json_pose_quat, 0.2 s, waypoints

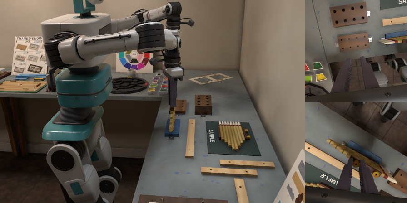R 409 4 140, 0 0 -100, -34 94 0, 17. L 408 269 249, 0 0 -100, -4 -100 0, 24. Base. Camera 447 -1201 628, -9 92 -37, 100 9 -3
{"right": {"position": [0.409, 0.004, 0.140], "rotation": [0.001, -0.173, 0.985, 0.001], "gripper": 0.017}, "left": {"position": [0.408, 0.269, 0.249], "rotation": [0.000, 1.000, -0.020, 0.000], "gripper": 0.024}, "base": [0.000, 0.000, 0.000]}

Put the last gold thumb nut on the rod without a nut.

{"right": {"rotation": [0.001, 0.053, 0.999, 0.001], "gripper": 0.000}}
